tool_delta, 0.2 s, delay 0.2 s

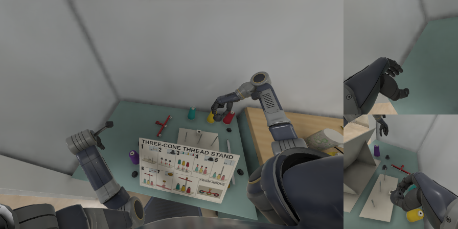R 259 496 390, -12 94 -32, -94 0 35, 17, tips 15 30 124, 24 61 125, 6 63 125, -10 43 56, -22 42 51. L -379 567 255, 0 100 0, 76 0 -65, 50, tips 15 -15 124, 21 -79 126, 4 -79 125, -12 -80 122, -27 -82 109. Base. Camera 719, 0 78 62, 100 0 0

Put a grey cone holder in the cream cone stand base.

R560475552500501500485t501516495i499493498m500492497r500500500l501499500 L500500500500500500501t500500500i500500500m500500500r500500500l500500500 B500500500
